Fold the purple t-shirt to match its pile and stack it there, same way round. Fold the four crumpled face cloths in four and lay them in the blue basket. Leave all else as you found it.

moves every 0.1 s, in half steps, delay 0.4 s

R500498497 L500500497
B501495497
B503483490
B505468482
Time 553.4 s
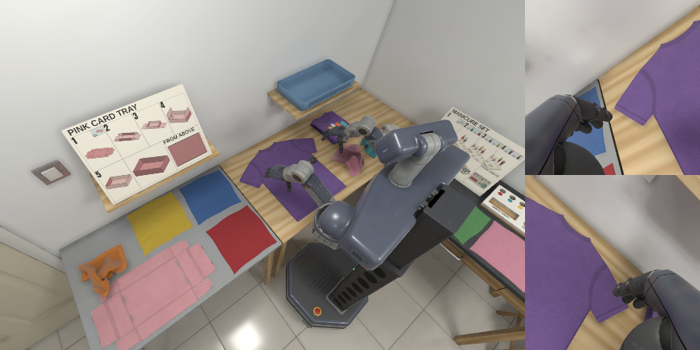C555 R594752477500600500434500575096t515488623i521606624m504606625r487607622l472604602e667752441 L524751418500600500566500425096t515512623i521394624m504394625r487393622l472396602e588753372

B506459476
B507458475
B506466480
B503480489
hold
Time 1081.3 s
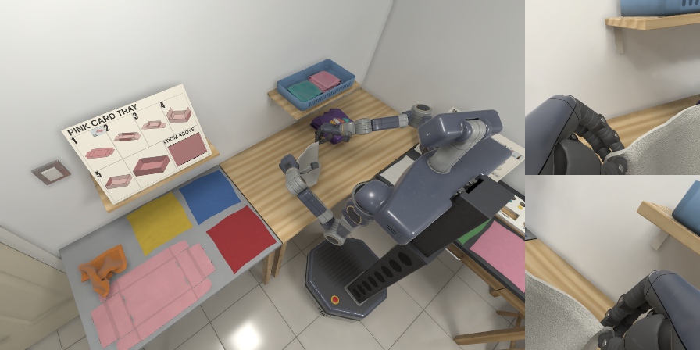C555 R574750481469595501422473556000t516540623i520555627m504552623r488548622l472550609e688709486 L541751446536578551553528420000t517459623i521444624m504445624r487447622l473446609e585769366

R480524517i500488495 L480524517
R482524516499500499500e480504500 L482524516497500500500
R483526514e480502500 L483524514496498499500
R483524514499500499500 L483524514
R483524514 L483526514499500499500
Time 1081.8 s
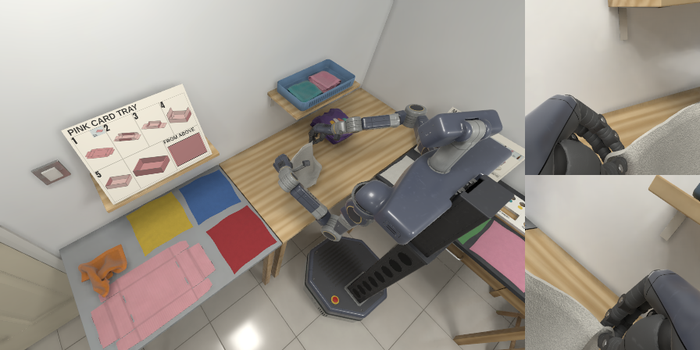C555 R568757487473596499421478557000t516540623i521555626m504552623r488548622l472550609e682711487 L535759451538579548553524418000t517459623i521444624m504445624r487447622l473446609e582768370

R484524516 L483526514499500499500
R483526514499500499500 L482524516499500499500
R483524514 L482524516499500499500
R483524514499500499500 L484524516497500497500
R483524514 L484524516
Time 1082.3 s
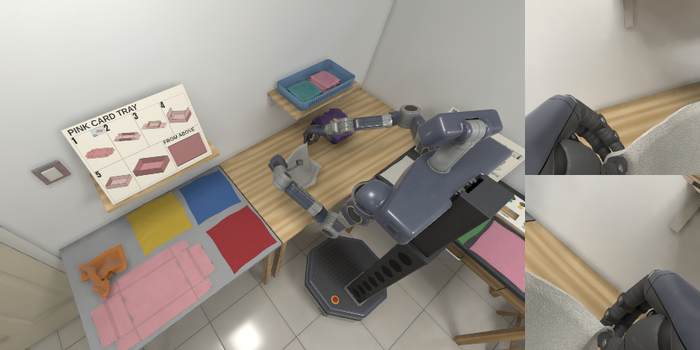C555 R564763491474596497420480557000t517541623i521555626m504552624r488548622l472550609e676712486 L531765455539580546553521418000t517459623i521444624m504445624r487447622l473446609e581767373

R483524514499500499500 L483524514497498500500
R484522516 L484524513
R492514508 L490514507
R499504501 L499504501500500500500
L501498499
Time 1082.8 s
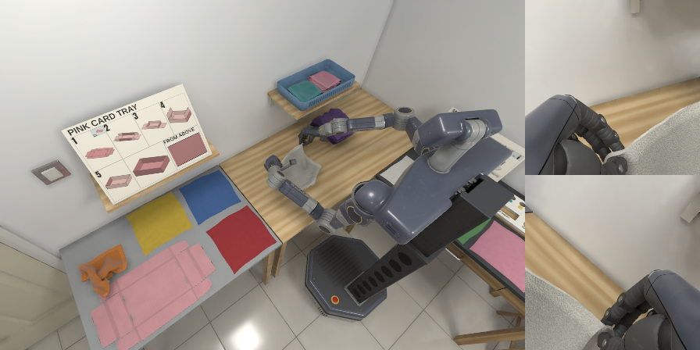C555 R559771495475597496420482557000t517541623i521555626m504552624r488548622l472550609e670714485 L526772460540580544554519418000t517459623i521444624m504445624r487447622l473446609e578765376

hold
hold
hold
R511478489e508484506 L511480489
R520458480 L520460480501500501500
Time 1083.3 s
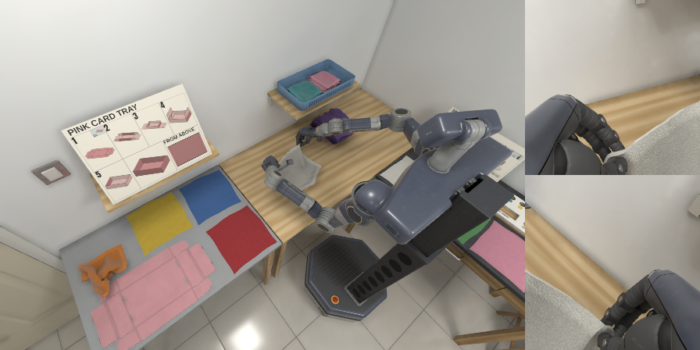C555 R557773497476597496420482557000t517541623i521555626m504552624r488548622l472550609e669715485 L524775462540580544554518418000t517459623i521444624m504445624r487447622l473446609e577765377

R525450477501500501500 L525450477503500503500
R525452477501500501500 L525450477503502503500
R524452479501500501500 L524454479504502501500
R523452477501500501500e523474506 L524454479
R523452477501500501500 L524454479501500501500
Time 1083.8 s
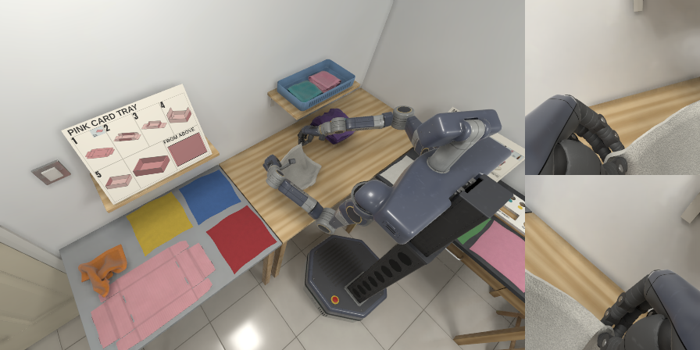C555 R560767494475597496420482557000t517541623i521555626m504552624r488548622l472550609e673712486 L527768459539581545554519418000t517459623i521444624m504445624r487447622l473446609e578766376

R524452479501500501500 L524454476503500503500
R527454473501500501500 L528456475504500501500
R531456469503500503500 L531458472506500500500
R533456467 L534460469504500501500
R534456469501500501500e530476501 L533458467504500501500
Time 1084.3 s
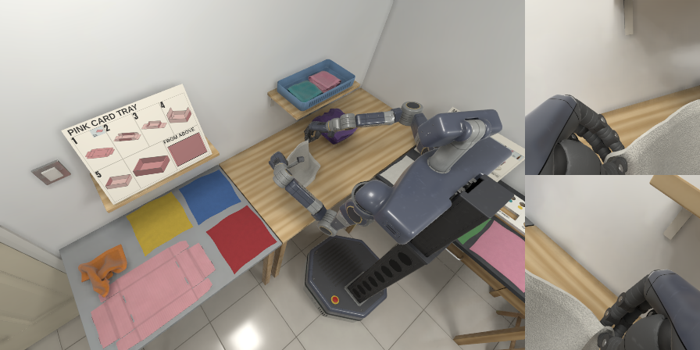C555 R567754489474596498421480557000t517541623i521555626m504552624r488548622l472550609e680706487 L533756453538580547553522418000t517459623i521444624m504445624r487447622l473446609e580767374

R533456470500500503500e528474500 L531458469504500501500
R531460469 L531462469506498500500
R531474469 L533474470501500499500
R533486470499500496500 L533488470
R530492470497500494500 L530494470499500499500
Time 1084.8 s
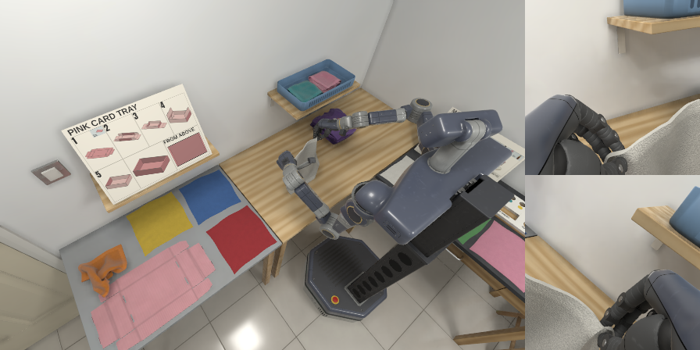C555 R576740480471596499421476557000t517541623i521555626m504552624r488548622l472550609e687701487 L543743444536578551554527420000t517459623i521444624m504445624r487447622l473446609e582768371

R530494470497500494500e513484499 L530496470497500497500
R530494470497500494500e513480499 L531494472
R530492473496498496500 L530494473497500497500
R518494482 L518496482
R506498494499500499500
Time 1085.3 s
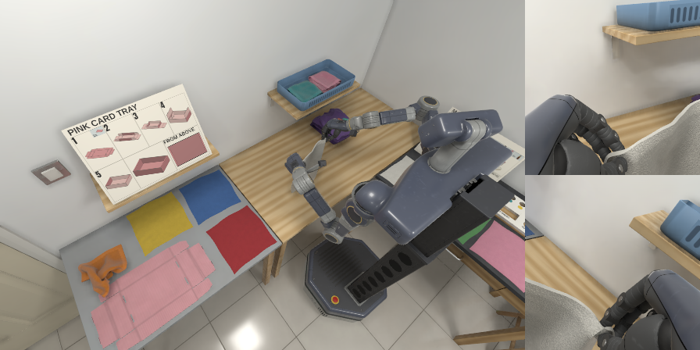C555 R584737473474596498421480558000t517541623i521555626m504552624r488548622l472550609e692698487 L550741437537578550554526420000t517459623i521444624m504445624r487447622l473446609e585769366

R499500499
R499500499
hold
hold
hold
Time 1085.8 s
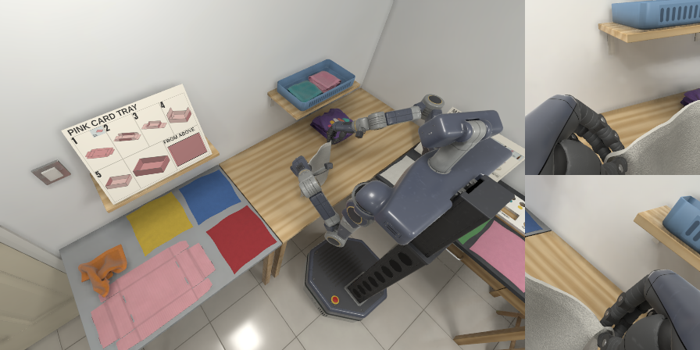C555 R587737469476597496420483558000t517541623i521555626m504552624r488548622l472550609e694696486 L554740434538578549555524420000t517459623i521444624m504445624r487447622l473446609e587769363

hold
hold
hold
hold
hold
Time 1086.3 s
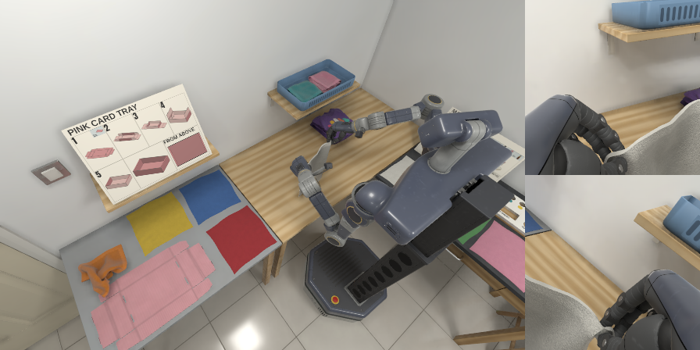C555 R588737469476597496420483558000t517541623i521555626m504552624r488548622l472550609e694696486 L554740434538578549555524420000t517459623i521444624m504445624r487447622l473446609e587769364

hold
hold
hold
hold
hold
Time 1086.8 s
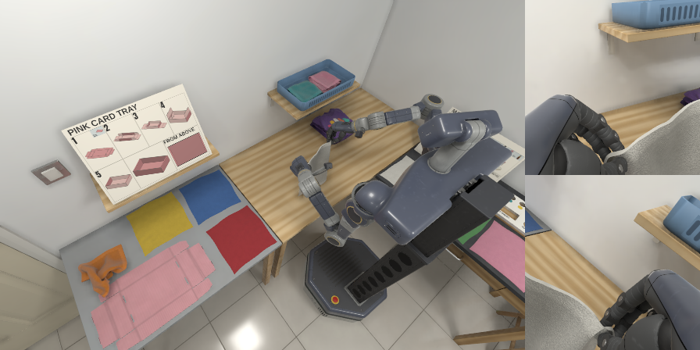C555 R588737469476597496420483558000t517541623i521555626m504552624r488548622l472550609e694696486 L554740434538578549555524420000t517459623i521444624m504445624r487447622l473446609e587769364

hold
hold
hold
hold
hold
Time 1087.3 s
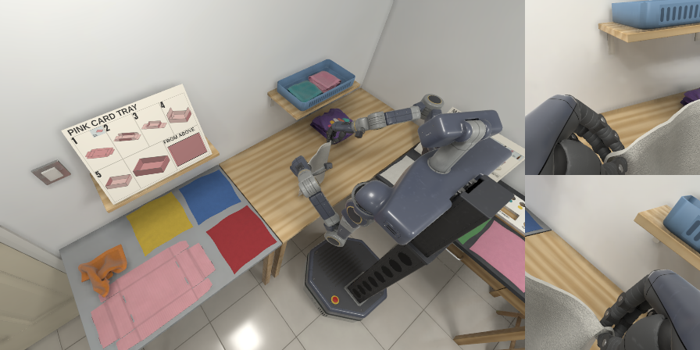C555 R588737469476597496420483558000t517541623i521555626m504552624r488548622l472550609e694696486 L554740434538578549555524420000t517459623i521444624m504445624r487447622l473446609e587769364

hold
hold
hold
hold
hold
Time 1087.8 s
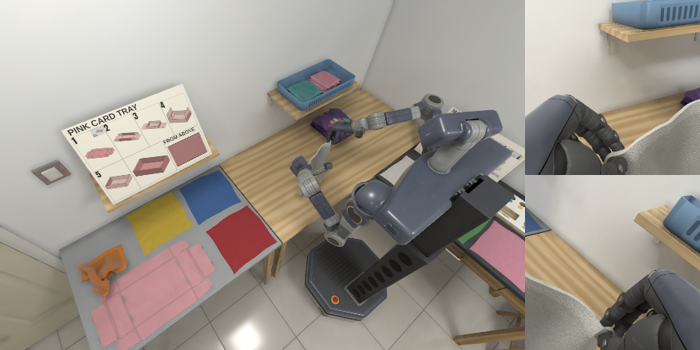C555 R588737469476597496420483558000t517541623i521555626m504552624r488548622l472550609e694696486 L554740434538578549555524420000t517459623i521444624m504445624r487447622l473446609e587769364

hold
hold
hold
hold
hold
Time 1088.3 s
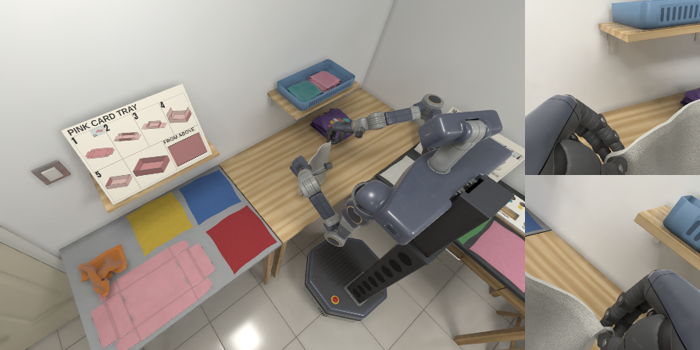C555 R588737469476597496420483558000t517541623i521555626m504552624r488548622l472550609e694696486 L554740434538578549555524420000t517459623i521444624m504445624r487447622l473446609e587769364

hold
hold
hold
hold
hold
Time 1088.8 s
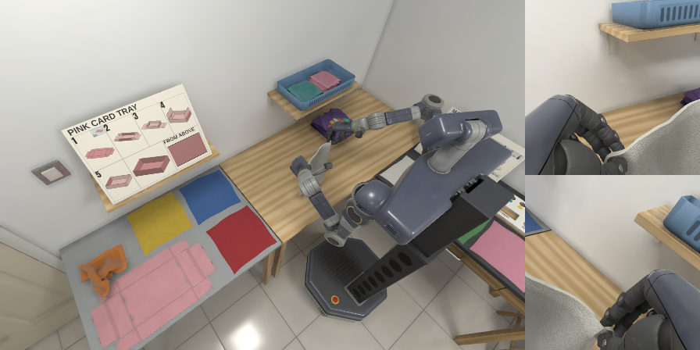C555 R588737469476597496420483558000t517541623i521555626m504552624r488548622l472550609e694696486 L554740434538578549555524420000t517459623i521444624m504445624r487447622l473446609e587769364

hold
hold
hold
R499498496511504492500
R497500494520506483500
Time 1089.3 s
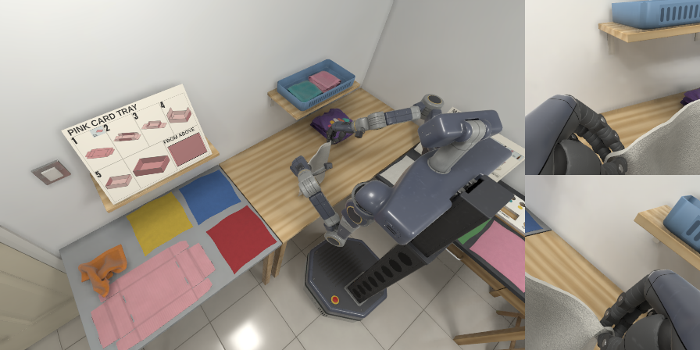C555 R588737469476597496420483558000t517541623i521555626m504552624r488548622l472550609e694696486 L554740434538578549555524420000t517459623i521444624m504445624r487447622l473446609e587769364

R497500492523508480500
R497500494524508482500 L500500497499500499500
R497498494524508482500
R499498496524508482500e431462496 L501498499
R500500494524508482500
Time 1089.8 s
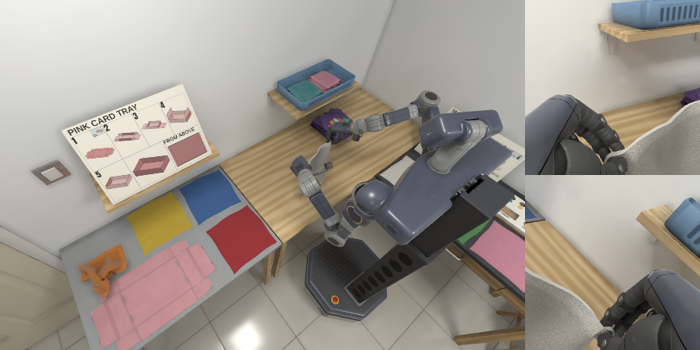C555 R587737469486599508421484559000t517541623i522555626m504552624r488548622l472550609e685690488 L554740434538578549555524420000t517459623i521444624m504445624r487447622l473446609e587769364

R499502493524508482500 L500498497499500499500
R497500494523508483500
R497500494523508483500e432474480
R499502496524510482500
R499502496524510482500 L501498499497502500500
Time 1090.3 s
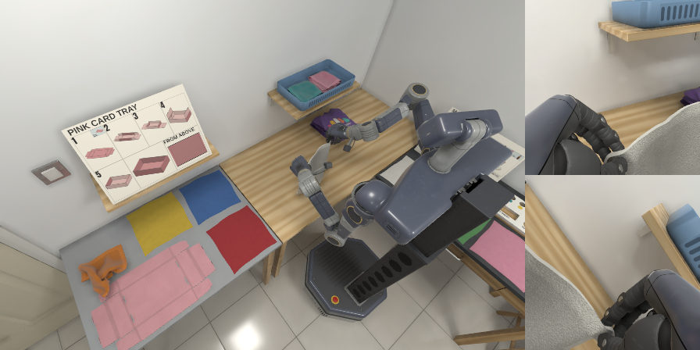C555 R587737469506594532423484562000t516541623i522555626m504552624r488548622l472550609e667681487 L554740434538579548555522420000t517459623i521444624m504445624r487447622l473446609e586769364

R499502496523508480500
R499502496521506482500
R500500497514504489500
hold
hold
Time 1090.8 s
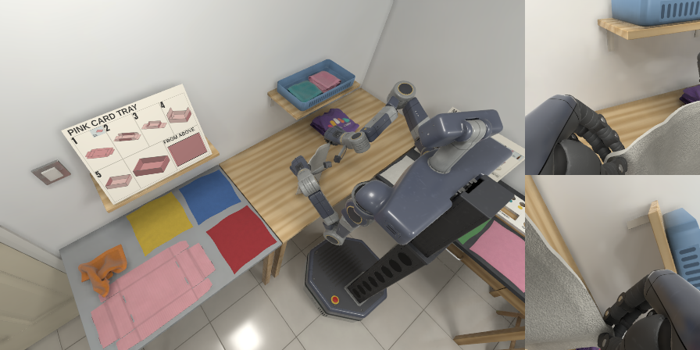C555 R587737469525583550425484564000t516541623i522555626m504552624r488548622l472550609e649677481 L554740434539579547555521419000t517459623i521444624m504445624r487447622l473446609e585769366

R503500497
hold
hold
hold
hold
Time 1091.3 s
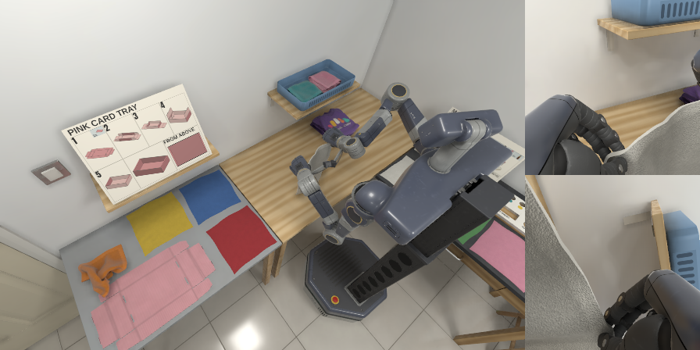C555 R587737469528580553425483564000t516541623i522555626m504552624r488548622l472550609e644677479 L554740434539579547554521419000t517459623i521444624m504445624r487447622l473446609e585769366

hold
hold
hold
hold
hold
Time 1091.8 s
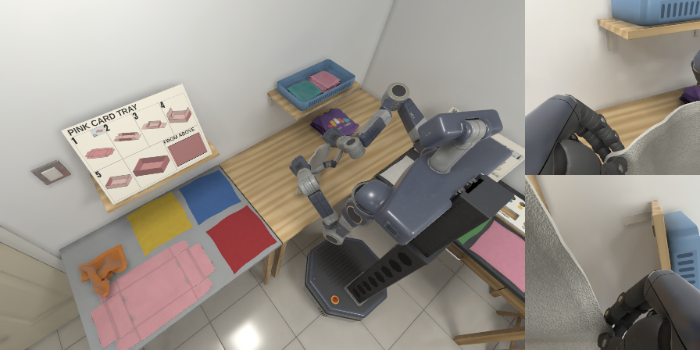C555 R587737469528580553425483564000t516541623i522555626m504552624r488548622l472550609e644677479 L554740434539579547555521419000t517459623i521444624m504445624r487447622l473446609e585769366

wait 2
R496506507500498503500 L494508506
R490514516500496506500 L486516511
R487518518499494507500e513504507 L483518514
R486516520499494507500 L482516516
R480512523 L477512520500498500500
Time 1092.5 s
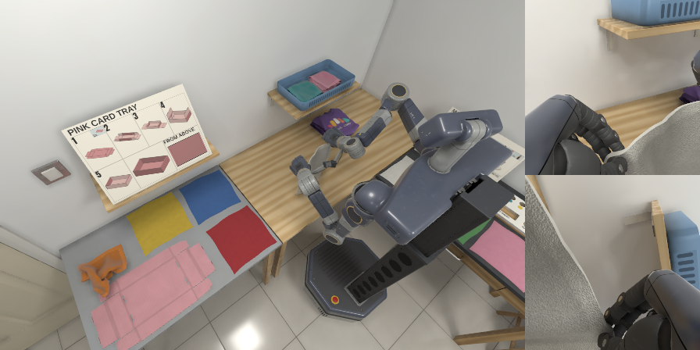C555 R587737469528580554425483564000t516541623i522555626m504552624r488548622l472550609e644677479 L554740434539579547555521419000t517459623i521444624m504445624r487447622l473446609e585769365

R476510524 L473508524
R472508525501500501500 L470508527
R472508525 L472508525
R473508524e494502497 L475510523
R476510521 L476510521
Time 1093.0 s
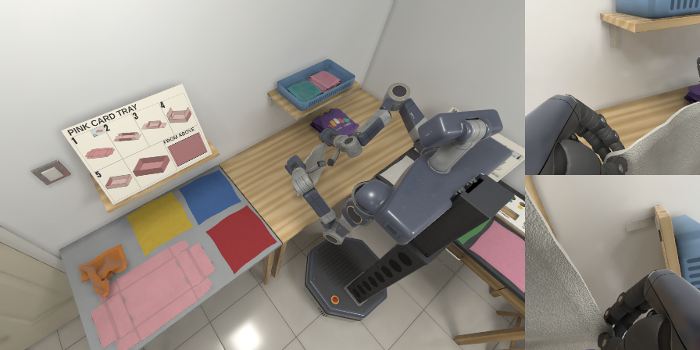C555 R582742475522581554424480562000t516541623i522555626m504552624r488548622l472550609e646679480 L548744439539579547555521419000t517459623i521444624m504445624r487447622l473446609e584768367

R476510521 L476510521
R479510521 L480510520
R489508511 L489506511
R499502501 L497502503
hold
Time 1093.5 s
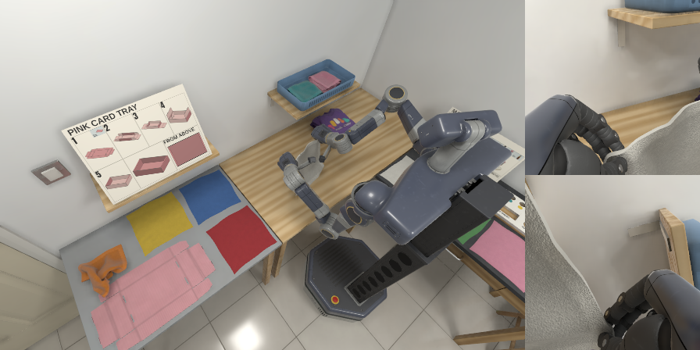C555 R574745482522581554424480562000t516541623i522555626m504552624r488548622l472550609e644681480 L540747446539579547555521419000t517459623i521444624m504445624r487447622l473446609e580767373

hold
hold
hold
hold
L503498500
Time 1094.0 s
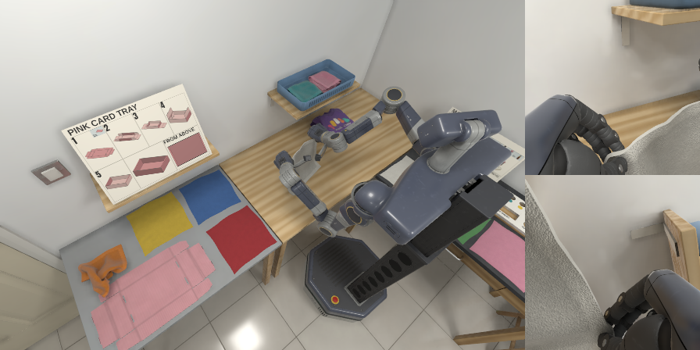C555 R572746484522581554424479561000t516541623i522555626m504552624r488548622l472550609e644682480 L538749448539579547555521419000t517459623i521444624m504445624r487447622l473446609e580767373

hold
hold
hold
hold
hold
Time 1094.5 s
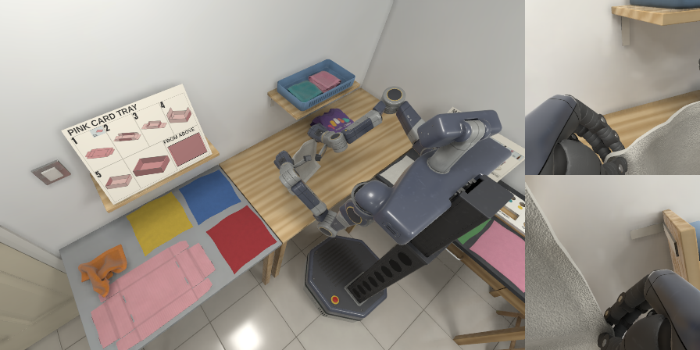C555 R572746484522581554424479561000t516541623i522555626m504552624r488548622l472550609e644682480 L538749448539579547555521419000t517459623i521444624m504445624r487447622l473446609e580767374

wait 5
R492514508500498500500 L493514507
R483530517 L484530516497502500500
R480538520500496503500e490524499 L480536520
R480538520e494518500 L479536518497502500500
R480534520500496503500 L480536517497500500500
R482534518500496503500 L480534517497500500500
R483534517 L483532517
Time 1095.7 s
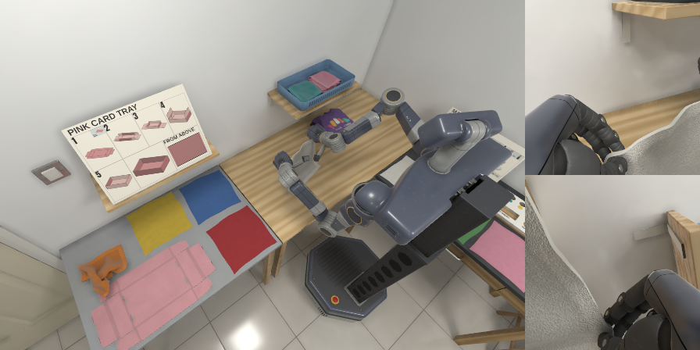C555 R568752487521581555423479560000t516541623i522555626m504552624r488548622l472550609e642686479 L535754451540580545554520418000t517459623i521444624m504445624r487447622l473446609e579767374

R484534516500498503500 L484532516
R486532514500496503500 L486532514
R484532516500496503500e492518497 L484532513
R484532516 L483532514
R486532514500498503500 L484532516
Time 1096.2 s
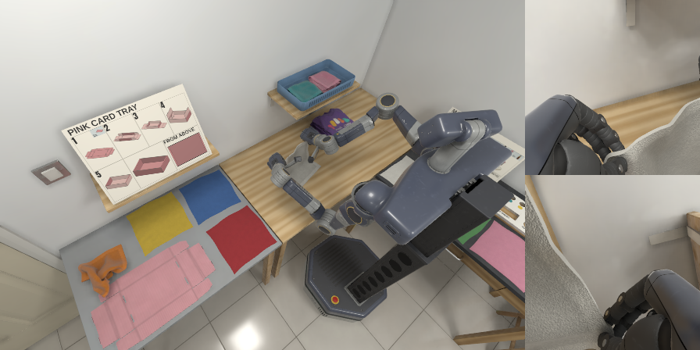C555 R563761492518582555422478558000t516541623i522555626m504552624r488548622l472550609e640692479 L530763456540580544554518418000t517459623i521444624m504445624r487447622l473446609e578766375

R484532513500496503500 L484530516
R486530514 L487528513
R493518507 L493518507
hold
hold
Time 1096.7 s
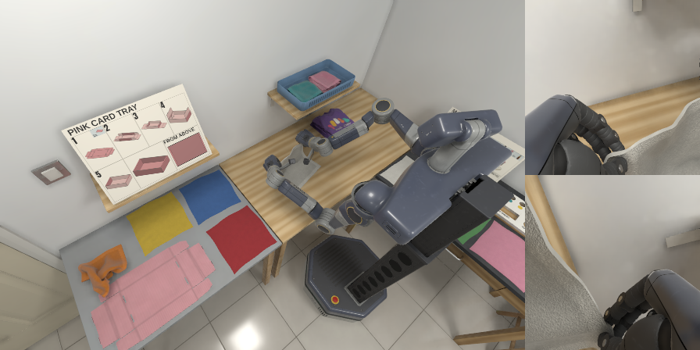C555 R558770497515582555421477556000t516541623i522555626m504552624r488548622l472550609e638698478 L525773460540580544554518418000t517459623i521444624m504445624r487447622l473446609e577765377

hold
hold
R501498501
hold
hold
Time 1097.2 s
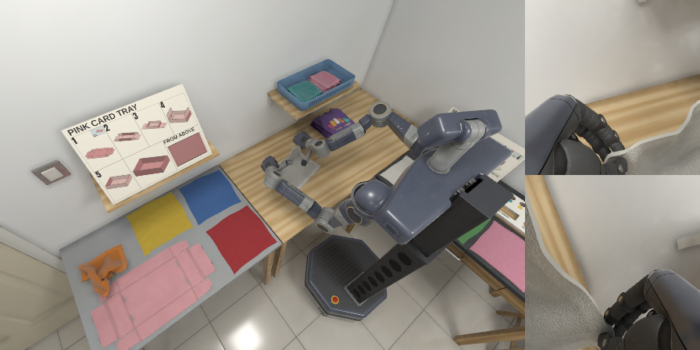C555 R557774498514582555420476556000t516541623i522555626m504552624r488548622l472550609e638700477 L523776462540581544554518418000t517459623i521444624m504445624r487447622l473446609e577765377

hold
hold
hold
R510504490500498503500 L508502492501502504500
R518508484503498506500 L517506483504502507500
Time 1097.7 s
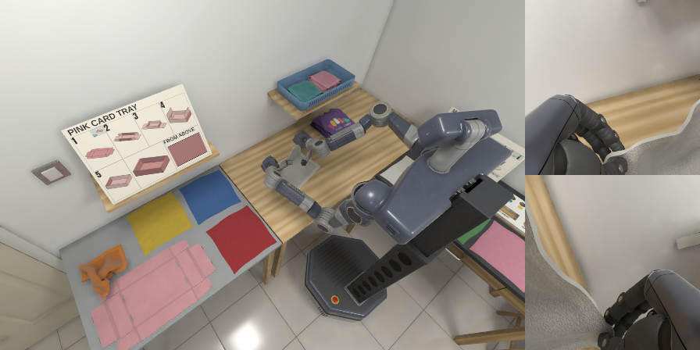C555 R557773498514582555420476556000t516541623i522555626m504552624r488548622l472550609e638700477 L523776462540581544554518418000t517459623i521444624m504445624r487447622l473446609e577765377

R523510483503498506500e507502504 L521508482506504508500
R521510482503498506500 L521508482506504508500
R520510483504498504500 L520508480506504508500
R521512482504498504500 L517508480506504508500
R523514480503498508500 L520512480507504510500
R525516480503498511500 L521514479510506513500
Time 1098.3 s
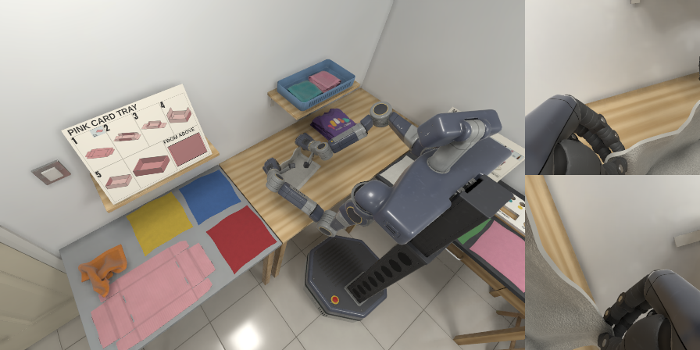C555 R560775495510582557420473554000t516541623i522555626m504552624r488548622l472550609e640701478 L526777459537581545551523417000t517459623i521444624m504445624r487447622l473446609e581767371

R527514479504498513500e508512503 L523514477511508511500
R527516479506498511500e507514501 L523514477511506511500
R525516477506498511500 L523516477511506511500
R527516479504498513500 L523516477511508511500
R524518482504496513500 L520516480510506513500
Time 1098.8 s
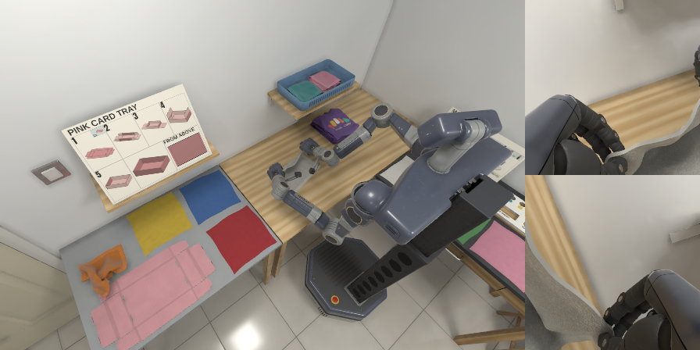C555 R566780490502580560422464551000t516541623i522555626m504553624r488548622l472550609e643704479 L532781453531581550544535417000t517459623i521444624m504445624r487447622l473446609e587769363

R523520483506496511500e517536500 L520518483510504513500
R521522482506498511500e524546499 L520518483510506513500
R521522484504498513500e523544497 L520520483510506513500
R521520484504498513500e524542496 L518520484510504513500
R520520483504496513500e528546494 L518520484510504510500
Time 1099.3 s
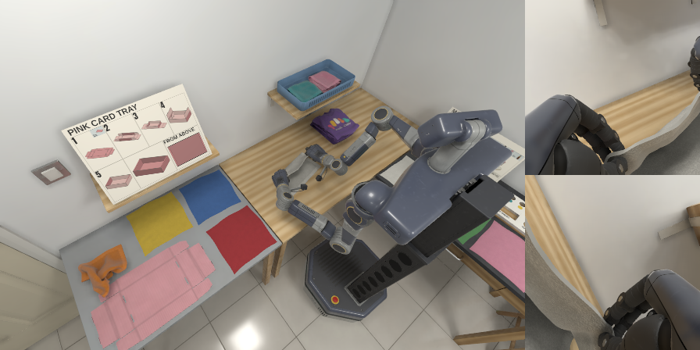C555 R571784485492577563425453547000t516541623i522556626m504553624r488548622l472550609e646712480 L536785448525579556535547419000t517459623i521444624m504445624r487447622l473446609e593770353

R520522483504496513500 L518518484510504510500
R520522486506496511500 L518520484508504511500
R518520487504496510500e518532490 L517520486508502511500
R517520486503498511500e528540489 L516520484508502508500
R518520484503498511500e523536489 L517520483508502508500
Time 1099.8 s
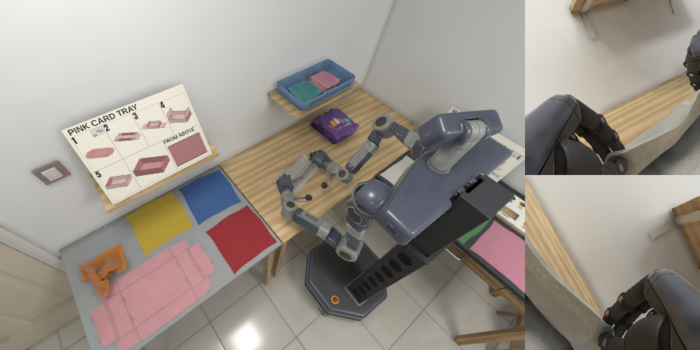C555 R576790481482573566430443543000t516541623i522556626m504553624r488548622l472550609e653723478 L541791444519576563526558423000t517459623i521443625m504445624r487447622l473446609e598769346

R517518486504496510500 L517518486507502510500
R511512492
L503502497501500501500
hold
hold
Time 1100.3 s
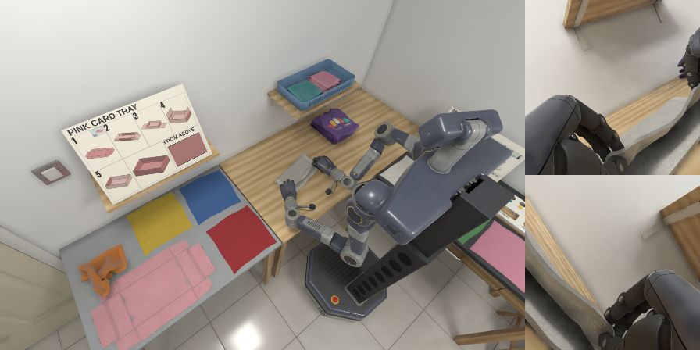C555 R581796477471567568435434538000t516542623i522556626m504553624r488548622l472550609e658732476 L545797440512572568518566427000t517459623i521443625m504445624r487447622l473446609e601768340

hold
hold
R501502499 L503500497
R504506499e513512496 L503504497
R504508499e518518493 L504506496
R504506499t501513495e517516494 L504506496i500508498
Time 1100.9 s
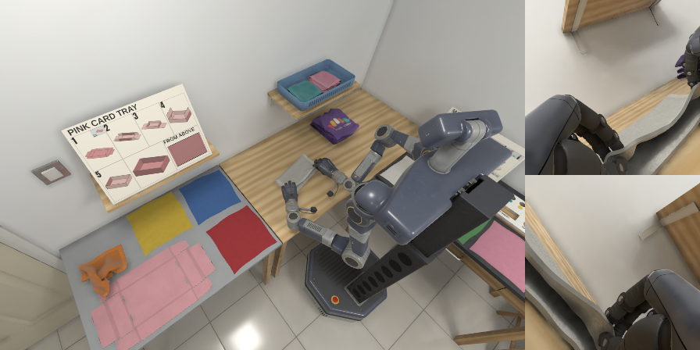C555 R581797477471567568436434538000t516542623i522556626m504553624r488548622l472550609e658732475 L546797440512572569517567428000t517459623i521443625m504445624r487447622l473446609e601768340

R501500499t500508497i499491497m500500499r500503500l500503501 L501500499t499493497i500505498m499500500r500498500l500498500
R497494500t499500500i499498498m500503500r500508500l499507500 L500494503t498503500i500499500m500496501r500493500l500494500
R496490501t499487501i499511500m500512501r500515500l500516500 L499490504t498512502i500492501m500489502r500490500l500489500
R496490501t499485501i499512499m500513501r500512500l500512500 L500490503t498514502i500491501m500489502r501492499l500492500
Rt500485501r500509500l500509500 Lm500492501r500492500l500493500
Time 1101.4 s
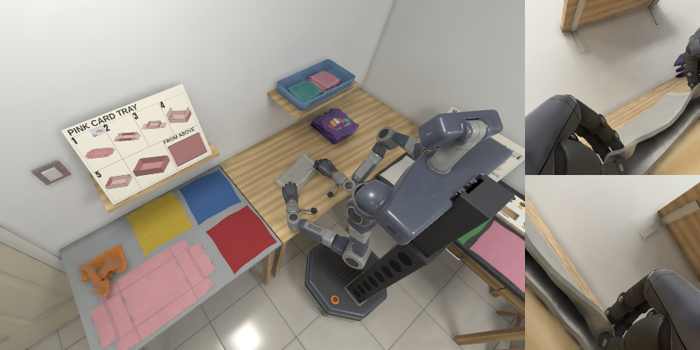C555 R582798477471567568436434538000t516542623i522556626m504554624r488550621l472551609e661736474 L546798439512571569517567428000t517459623i521443625m504445624r487447622l473445609e602767340

R501498499t500494501i500503500m500503501r500505500l501505500 Li500497500m500498500l500495500
R508498494t500499501 L503498492t500501500
R514498492m500499500r500502500 L504498484
R516498490l500501500 L506498480
R514498492 L506496480
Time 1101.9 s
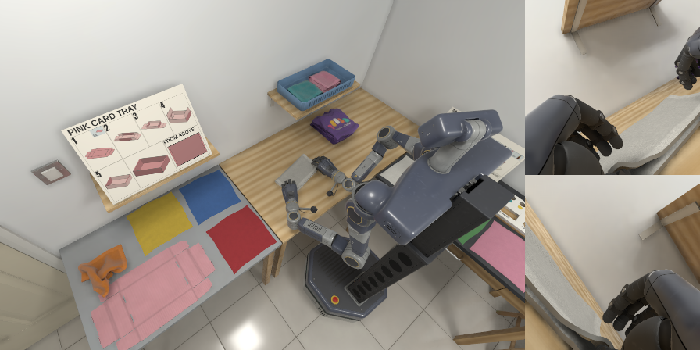C555 R581797477471567568436434538026t515526624i521567626m504567625r488564621l472566609e661735475 L546797440512572569517567428023t515472625i521434626m504434626r487435622l472434609e601768340

R514498492 L506498480
R514498492 L506498480
R516498490 L506498480
R516496490t500498499i500502499m500503500r500503500l500503500 L506496480t500502500i500497500m500497500r500497500l500497500
R514486492 L507486482
